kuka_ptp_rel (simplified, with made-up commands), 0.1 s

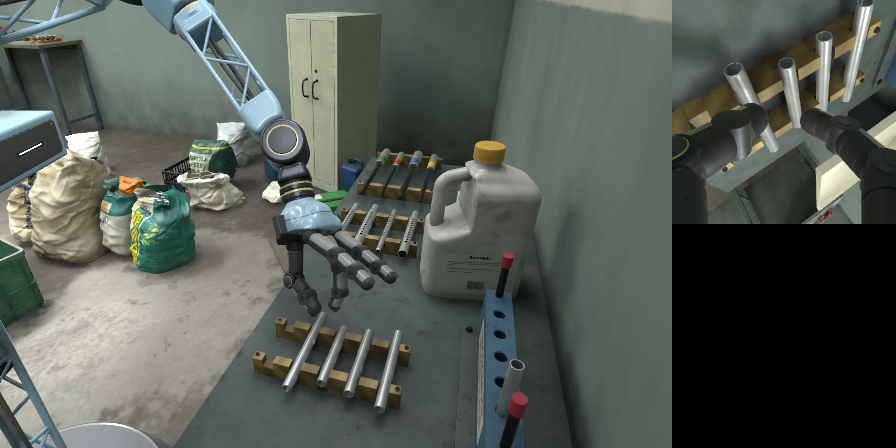R joints -69 73 -53 115 -144 -21 -139, 638 81 905, 26 -59 -77, 73 -40 55, 25, tips 0 -25 176, 30 125 157, 0 23 178, -30 125 157. Torso joints 652. Camera 677 -473 1364, -3 87 -49, 100 3 0

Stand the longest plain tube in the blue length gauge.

PTP_REL {A1 -0.74, A2 0.74, A3 -0.08, A4 -0.55, A5 -0.57, A6 -1.53, A7 -2.04}
GRIP(24.8)
